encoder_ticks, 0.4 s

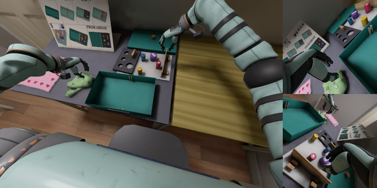R joints 84 30 -47 65 120 -90 -17, 597 -3 131, 0 0 -100, 2 100 0, 20, tips 13 23 105, 18 55 105, 4 55 105. L joints -24 84 33 139 83 -74 65, 380 373 118, -1 0 -100, -100 0 1, 30, tips 12 -18 104, 18 -61 105, 4 -61 105. Torso joints 177. Base. Head 13 54. Camera 168 18 489, 38 13 -91, 22 -97 -5
3001,2388,1514,2785,3411,1020,1852,20,13,23,105,18,55,105,4,55,105,1772,3000,2429,3628,2992,1208,2793,30,12,-18,104,18,-61,105,4,-61,105,177,0,0,2048,2196,2666

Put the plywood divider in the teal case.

2965,2368,1514,2761,3377,1050,1804,20,13,23,105,18,56,106,3,55,105,1772,3001,2429,3628,2992,1208,2793,30,12,-18,105,18,-61,106,4,-61,105,177,0,0,2048,2196,2666
